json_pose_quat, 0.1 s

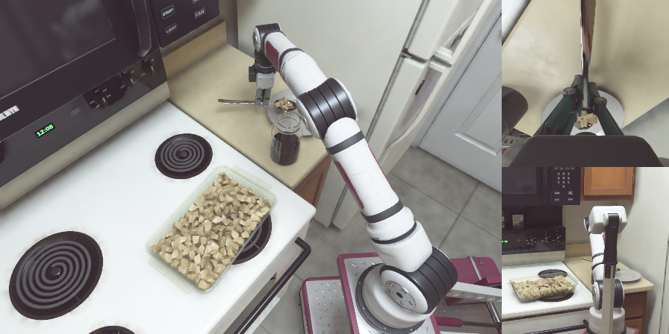R 569 -626 986, 4 -7 -100, 1 -100 7, 9. Camera 649 207 1780, -3 -58 -81, -100 5 0
{"arm": {"position": [0.569, -0.626, 0.986], "rotation": [0.036, 0.999, 0.004, 0.018], "gripper": 0.009}}

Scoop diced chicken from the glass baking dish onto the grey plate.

{"arm": {"position": [0.556, -0.638, 0.992], "rotation": [0.039, 0.995, -0.038, 0.083], "gripper": 0.000}}
